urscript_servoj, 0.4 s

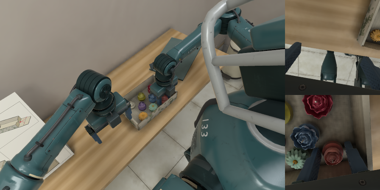R joints 89 35 -98 119 -95 83 -92, 367 -96 835, 1 0 -100, -6 -100 0, 44. L joints 102 48 -84 124 104 -98 74, 352 162 971, 0 1 -100, -6 -100 -1, 110. Torso joints 313. Base. Camera 77 243 1477, 47 -37 -80, -70 -70 -9
servoj([1.5595, 0.6094, -1.7141, 2.0749, -1.6620, 1.4426, -1.6082]) # right
rq_move(153) # right
servoj([1.7716, 0.8377, -1.4682, 2.1638, 1.8210, -1.7072, 1.2888]) # left
rq_move(0) # left
set_torso([0.313])
set_base([0.000, 0.000, 0.0000])

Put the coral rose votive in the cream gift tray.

servoj([1.6188, 0.6160, -1.6580, 2.0859, -1.5759, 1.4981, -1.6120]) # right
